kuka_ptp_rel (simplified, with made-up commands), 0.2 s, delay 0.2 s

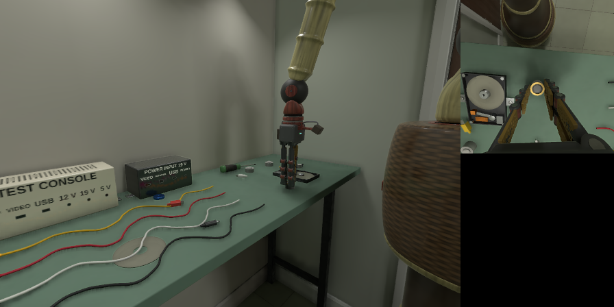R joints -19 14 47 103 0 15 10, 437 139 855, 1 0 -100, -15 99 0, 33. Torso joints 302. Camera 52 771 1083, 72 -67 -19, -68 -73 -2

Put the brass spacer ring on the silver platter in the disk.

PTP_REL {A1 1.84, A2 -2.01, A3 -0.81, A4 1.35, A5 0.14, A6 1.46, A7 -1.98}
GRIP(30.3)
